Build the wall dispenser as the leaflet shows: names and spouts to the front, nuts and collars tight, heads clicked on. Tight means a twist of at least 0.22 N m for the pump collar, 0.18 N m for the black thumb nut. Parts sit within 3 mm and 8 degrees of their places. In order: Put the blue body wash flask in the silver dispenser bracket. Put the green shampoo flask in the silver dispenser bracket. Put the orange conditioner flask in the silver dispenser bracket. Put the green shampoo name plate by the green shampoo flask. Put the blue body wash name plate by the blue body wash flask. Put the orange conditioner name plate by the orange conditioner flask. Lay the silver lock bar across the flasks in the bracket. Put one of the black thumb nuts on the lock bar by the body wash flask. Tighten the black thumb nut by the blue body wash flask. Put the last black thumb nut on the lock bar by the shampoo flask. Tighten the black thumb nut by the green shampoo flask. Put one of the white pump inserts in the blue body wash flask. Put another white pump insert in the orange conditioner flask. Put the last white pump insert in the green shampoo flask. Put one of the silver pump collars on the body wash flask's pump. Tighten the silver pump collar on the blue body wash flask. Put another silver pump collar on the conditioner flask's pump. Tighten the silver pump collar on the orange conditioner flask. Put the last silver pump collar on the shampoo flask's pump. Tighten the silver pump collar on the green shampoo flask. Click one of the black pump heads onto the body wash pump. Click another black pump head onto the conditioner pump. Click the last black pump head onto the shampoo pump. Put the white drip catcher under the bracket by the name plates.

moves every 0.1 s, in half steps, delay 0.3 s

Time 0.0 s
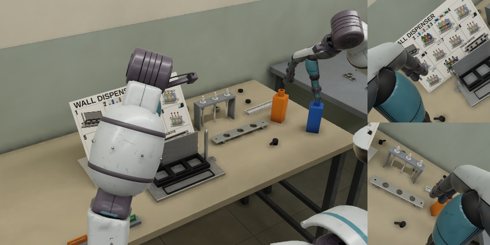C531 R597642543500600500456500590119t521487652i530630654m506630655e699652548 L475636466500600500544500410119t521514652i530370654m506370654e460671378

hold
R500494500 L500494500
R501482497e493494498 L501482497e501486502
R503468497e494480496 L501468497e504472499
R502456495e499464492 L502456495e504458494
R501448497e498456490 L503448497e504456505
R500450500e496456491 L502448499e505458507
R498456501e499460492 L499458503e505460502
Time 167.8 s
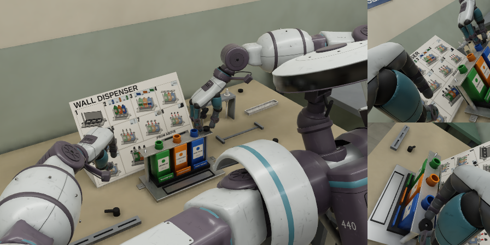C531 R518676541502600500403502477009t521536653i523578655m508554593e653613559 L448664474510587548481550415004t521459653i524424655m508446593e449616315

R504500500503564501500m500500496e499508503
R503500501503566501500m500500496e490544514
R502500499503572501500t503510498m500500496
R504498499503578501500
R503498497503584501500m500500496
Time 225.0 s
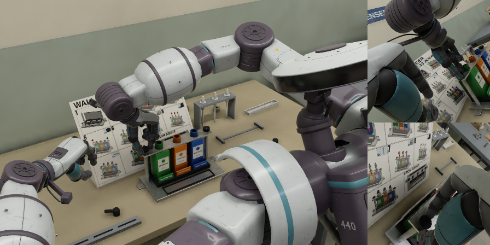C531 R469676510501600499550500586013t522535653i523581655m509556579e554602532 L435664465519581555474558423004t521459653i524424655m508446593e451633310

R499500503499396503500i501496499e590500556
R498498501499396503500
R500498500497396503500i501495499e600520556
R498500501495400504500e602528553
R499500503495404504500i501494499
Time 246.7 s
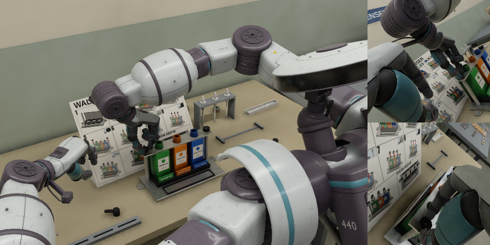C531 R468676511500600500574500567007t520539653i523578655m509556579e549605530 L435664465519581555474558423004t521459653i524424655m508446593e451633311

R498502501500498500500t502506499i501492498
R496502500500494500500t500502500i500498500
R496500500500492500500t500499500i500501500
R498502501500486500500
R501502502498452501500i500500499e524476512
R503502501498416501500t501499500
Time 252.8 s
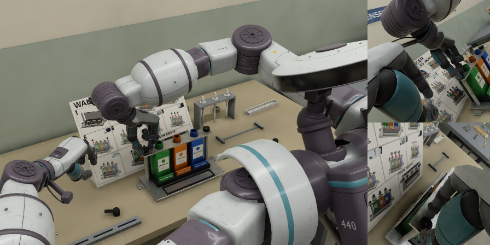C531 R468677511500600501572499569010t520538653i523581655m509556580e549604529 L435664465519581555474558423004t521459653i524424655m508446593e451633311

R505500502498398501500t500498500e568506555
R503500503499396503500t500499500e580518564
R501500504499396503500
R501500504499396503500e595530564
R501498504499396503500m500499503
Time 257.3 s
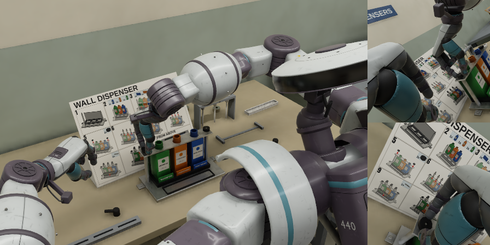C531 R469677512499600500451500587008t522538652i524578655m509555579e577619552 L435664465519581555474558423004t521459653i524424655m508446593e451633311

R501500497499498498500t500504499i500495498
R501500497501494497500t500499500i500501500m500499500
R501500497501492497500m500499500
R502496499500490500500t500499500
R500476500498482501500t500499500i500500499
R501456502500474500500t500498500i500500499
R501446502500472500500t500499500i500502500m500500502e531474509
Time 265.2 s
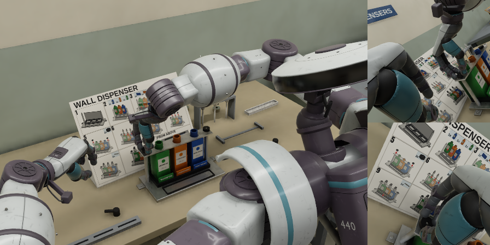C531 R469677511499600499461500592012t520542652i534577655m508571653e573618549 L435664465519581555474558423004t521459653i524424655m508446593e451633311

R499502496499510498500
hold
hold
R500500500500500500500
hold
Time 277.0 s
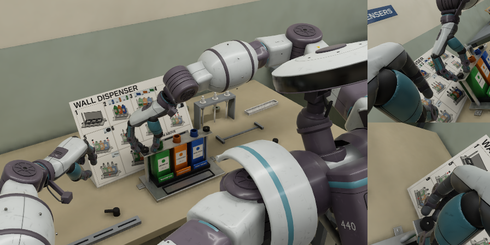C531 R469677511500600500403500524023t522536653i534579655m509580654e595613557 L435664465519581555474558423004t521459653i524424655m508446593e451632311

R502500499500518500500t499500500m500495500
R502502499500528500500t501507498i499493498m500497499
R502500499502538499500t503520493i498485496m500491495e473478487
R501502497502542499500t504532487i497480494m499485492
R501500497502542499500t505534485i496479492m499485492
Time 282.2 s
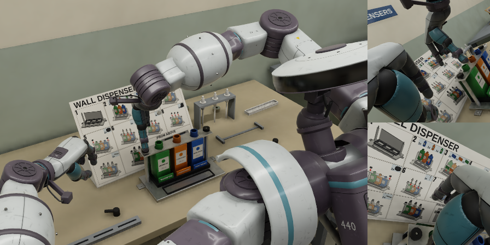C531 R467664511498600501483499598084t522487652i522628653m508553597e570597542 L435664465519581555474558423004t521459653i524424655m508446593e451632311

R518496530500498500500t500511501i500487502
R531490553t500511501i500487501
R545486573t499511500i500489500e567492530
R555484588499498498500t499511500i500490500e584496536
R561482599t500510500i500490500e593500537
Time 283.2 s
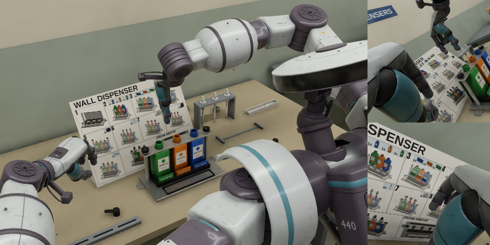C531 R489658546499600500480499598039t521516654i521596655m508554593e600597554 L435664465519581555474558423004t521459653i524424655m508446593e451632311

R564506606t500510500i501494500e587518514
R566510606500498500500t500510500i500496500e583522511
R566514606t500502499i500495499e582520507
R563518604t500500499i500499500
R563522602500498500500t500502500i500499500
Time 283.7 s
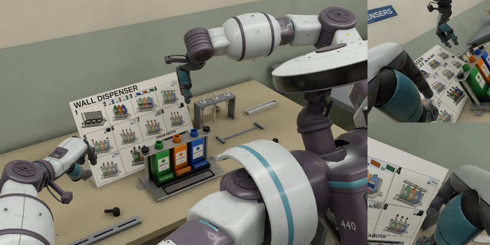C531 R505659572500600500478500598021t521528654i523585655m509554593e624602559 L435664465519581555474558423004t521459653i524424655m508446593e451632311

R556530592t500505500i500497500e555528503
R550532580t500499500i500501500e543522501
R533532554502500499500t500501500i500501500
R518534525t500501500
R505524509
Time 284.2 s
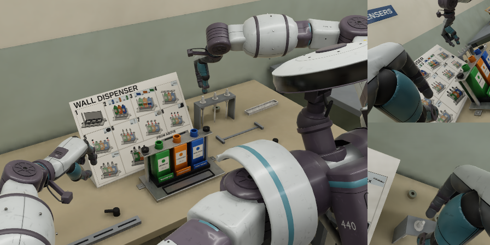C531 R521665597500600499477501597016t521532653i523582655m509554593e641609560 L435664465519581555474558423004t521459653i524424655m508446593e451632311

R501510502
hold
hold
R492514501
R485526501
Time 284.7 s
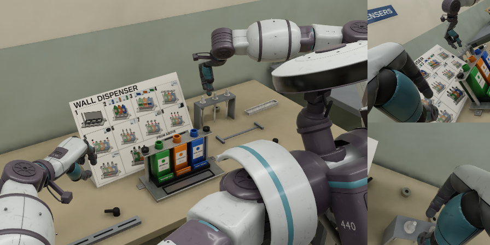C531 R523670601500600500477501597016t521533653i523583655m509554593e643612561 L435664465519581555474558423004t521459653i524424655m508446593e451632311

R484534502
R485532501e491512504
R489530500501500502500e494508502
R494524500
R497516499
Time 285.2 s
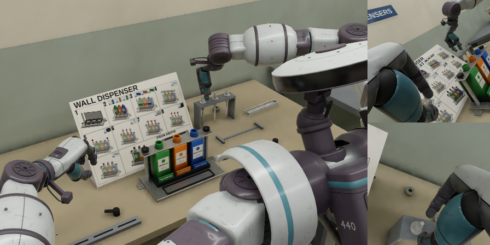C531 R520677601500600499477501597016t521533653i523583655m509554593e640615562 L435664465519581555474558423004t521459653i524424655m508446593e451632311

R500504500
hold
hold
hold
hold
Rt500503500i500497500
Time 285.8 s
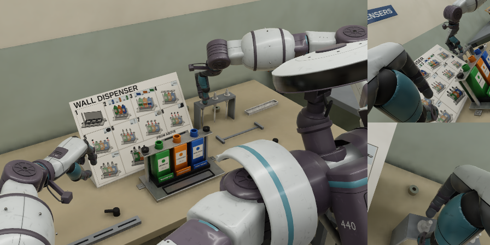C531 R519680601500600500477500597016t521533653i523583655m509554593e639616562 L435664465519581555474558423004t521459653i524424655m508446593e451632311

Rt500505500i500495500
hold
Rt500504500i501495500
Rt500504500i501495500
Ri501495500
Rt499504500i500495500
Rt499504500i500495500
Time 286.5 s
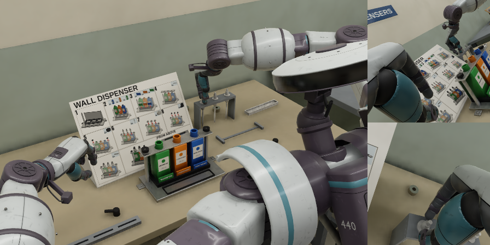C531 R519680601500600500477500597006t522539653i524576655m509554593e639616562 L435664465519581555474558423004t521459653i524424655m508446593e451632311

Rt500504500i501495500
Rt500502499i500498499
Rt501506498i501494498m500500498
Rt501510497i501490496m500499496
Rt502511497i502489496
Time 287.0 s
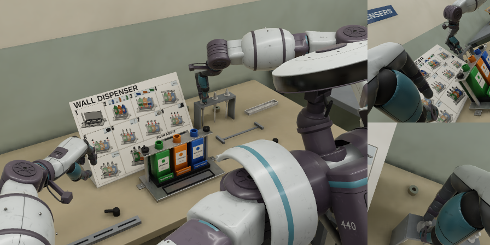C531 R519680601500600500477500597001t521542653i524572655m509554593e639616562 L435664465519581555474558423004t521459653i524424655m508446593e451632311

Rt501511497i502488496m500500496
Ri502489497m500500496
Rm500500496
Rm500500496
R500492500
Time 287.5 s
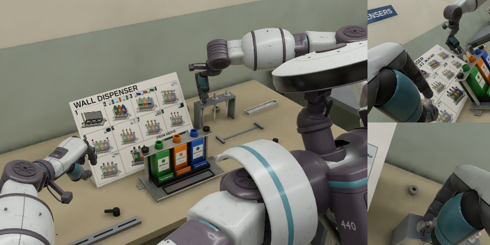C531 R519680601500600500477500597000t521543653i525571655m509554586e639616562 L435664465519581555474558423004t521459653i524424655m508446593e451632311

R500476500t502511497m500500496
R500456500
R500440500m500501497e498470494
R500430500e497462493
R499424498
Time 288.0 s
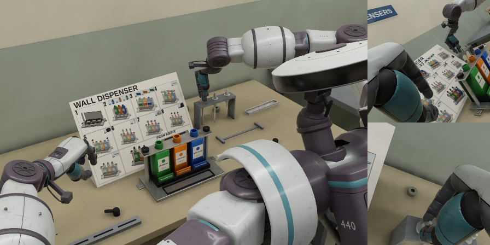C531 R519675602500600500477500597000t521543653i525571655m509554581e639614562 L435664465519581555474558423004t521459653i524424655m508446593e451632311

R500426500m500501498
R500432500
R500442500e495472493
R500456500e495474493
R500474500
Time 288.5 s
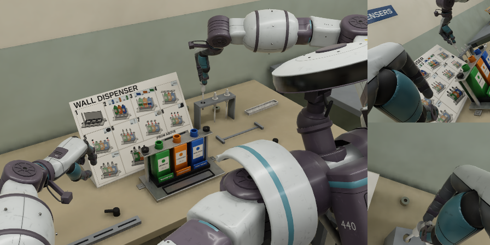C531 R519656601499600500477500597000t521543653i525571655m509556579e639606560 L435664465519581555474558423004t521459653i524424655m508446593e451632311

R500490500
hold
hold
hold
R495488482500494500500
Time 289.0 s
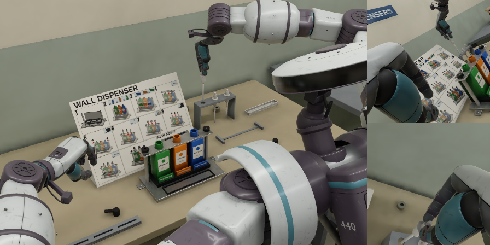C531 R519649601499600500477500597000t521543653i525571655m509556578e639602559 L435664465519581555474558423004t521459653i524424655m508446593e451632311

R493476460500490500500
R491462437500484500500
R488456417499478498500e505474492
R483452399499474498500e507468489
R481456387500472500500e503472490
R480474379498470501500e500482494
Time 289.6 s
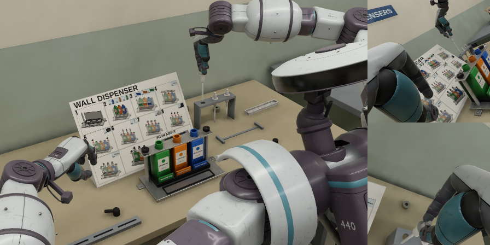C531 R517643589500600500466500594000t521543653i525571655m509556578e640599558 L435664465519581555474558423004t521459653i524424655m508446593e451632311

R480484375498470501500e492484495
R480496375497470499500e488486496
R479500377497472499500
R481504387497474499500
R485510403498478501500
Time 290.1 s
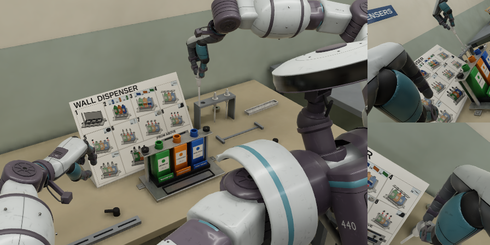C531 R512636560500600501444499583000t521543653i525571655m509556578e640593556 L435664465519581555474558423004t521459653i524424655m508446593e451632311

R491520437498484501500e485502501
R494526468e490504502
R498518488
Rt503511497
R500502500498498501500
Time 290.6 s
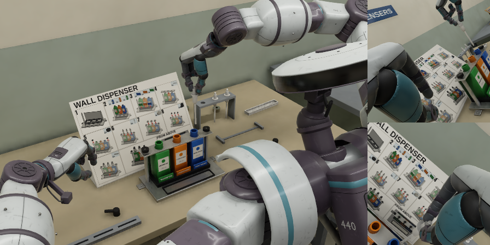C531 R509639535500600501429499570000t521543653i525571655m509556578e635593556 L435664465519581555474558423004t521459653i524424655m508446593e451632311

hold
hold
R500516500501500502500
R497534499501500504500
R498552501
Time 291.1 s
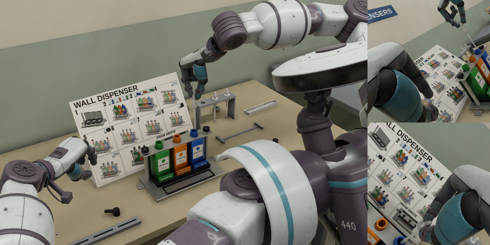C531 R508641534500600500428500570000t522543653i525571655m509556578e635594556 L435664465519581555474558423004t521459653i524424655m508446593e451632311

R500562500e497524508
R500566500
R499560498503500501500
R500556500
R500550500
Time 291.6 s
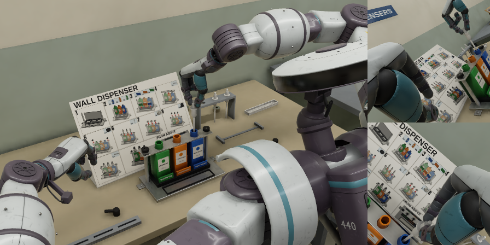C531 R508653535499600501428499570000t522543653i525571655m509556578e635600559 L435664465519581555474558423004t521459653i524424655m508446593e451632311

R500544500e498518505
R499536498
R499528498
R500524500
R500514500
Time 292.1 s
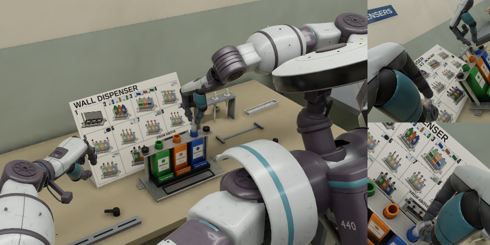C531 R508667535498600501428498570000t522543653i525571655m509556578e633607560 L435664465519581555474558423004t521459653i524424655m508446593e451632311

hold
hold
hold
hold
R501500502500502500500t501506498i500495498
R501500502500506500500t501500500i500499500
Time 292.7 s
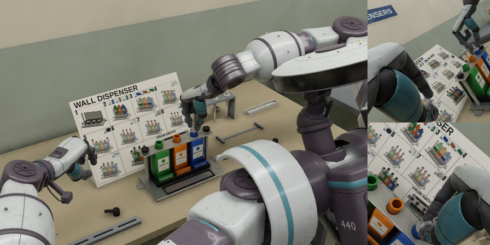C531 R508671534498600501428498570000t522543653i525571655m509556578e633609561 L435664465519581555474558423004t521459653i524424655m508446593e451632311

R500500500500506500500t500499500i500501500
R499500498500506500500t500499500
Rt500499500i500501500
R500496500500502500500t500499500
R501480502500496500500t500495500i500505500m500500501
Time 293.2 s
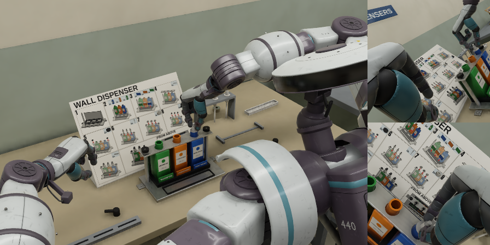C531 R508671534498600501431498573003t522541653i524572655m509556578e632609561 L435664465519581555474558423004t521459653i524424655m508446593e451632311

R502460506500490500500t500492500i499509500m500500502e517480494
R511446528t500492500i499510500m500499509e533476492
R521440554499496498500t500496500m500499506e548478490
R531442582m500499509e560488490
R537448604497498499500i499500499m500500506e569500491
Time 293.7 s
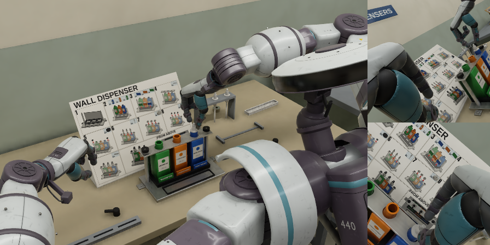C531 R509663537498600502429498570014t522534653i524581655m509555582e636605560 L435664465519581555474558423004t521459653i524424655m508446593e451632311

R541456615497496499500t499500500m500500506e565506490
R542464617
R542480617500498500500m500500502
R543498618500498500500
R543516618499498498500e535526497
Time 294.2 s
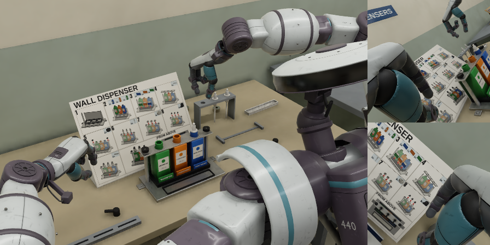C531 R519650564499600500427499568016t521532653i523583654m509554592e652605558 L435664465519581555474558423004t521459653i524424655m508446593e451632311

R542532617499498498500e529524498
R540548611502496499500
R537560604
R532562589500498500500
R527560571
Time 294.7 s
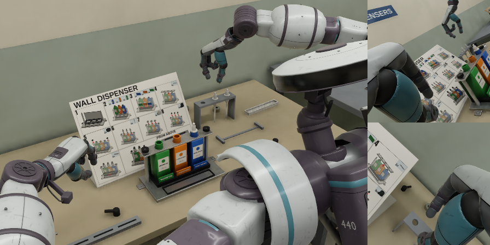C531 R530655595500600499425500566016t521532653i523583654m509554593e661613557 L435664465519581555474558423004t521459653i524424655m508446593e451632311

R516552543e507524502
R507540519e504512500
R501520504
R500506500
hold
